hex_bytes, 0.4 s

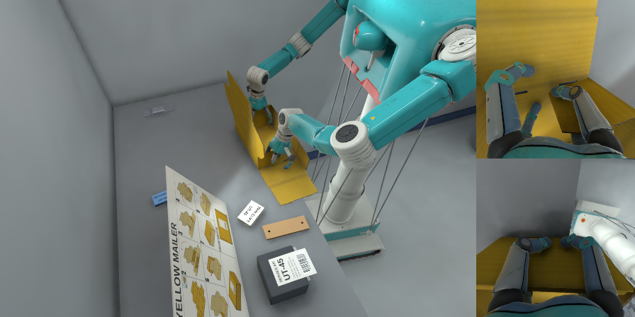R 33 859 984, -3 100 -3, 91 2 -41, 70, tips 0 -18 123, 19 0 121, 0 65 125, -42 0 122. L 91 869 740, -24 97 -7, -45 -17 -88, 31, tips 0 1 120, 48 0 120, 0 -44 121, -13 0 125. Base. Camera 891, -4 75 66, 100 6 0

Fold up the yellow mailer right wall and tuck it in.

7FA7FD808800800800FFF8009307316938006C18005A37399A6800707800800800800800800DF3800800800800800800800800800800800800800800800
